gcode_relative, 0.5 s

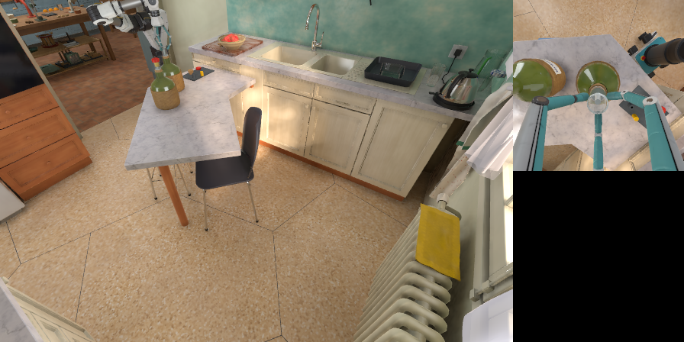R 503 -206 1069, 0 0 -100, -34 94 0, 39, tips 0 -28 198, 23 11 198, -21 11 198. Base. Camera 2306 -1116 1639, -51 52 -69, 72 69 -2

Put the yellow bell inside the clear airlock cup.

G91 G1 X-0.2 Y0.4 Z20.8 A0.0 B0.0 C0.0 S56.4
M100 (thumb) 0.0 -8.5 1.5
M100 (index) 6.8 5.4 1.0
M100 (middle) -8.3 4.1 1.7
